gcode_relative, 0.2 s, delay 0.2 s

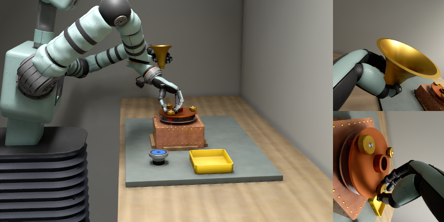R 494 -162 983, 2 -57 -82, 100 0 2, 16, tips 12 23 104, 20 53 107, 4 50 104. L 498 304 1078, 0 -95 -31, -100 0 0, 28, tips 13 -18 104, 20 -59 105, 5 -59 105. Base. Camera 349 -1661 1363, 8 97 -25, 100 -9 -1

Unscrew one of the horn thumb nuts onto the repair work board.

T1 G91 G1 X-0.4 Y-0.2 Z0.4 A-0.1 B0.0 C4.7 S1.6
T2 G91 G1 X0.0 Y0.0 Z0.0 A0.0 B0.0 C0.0 S13.6
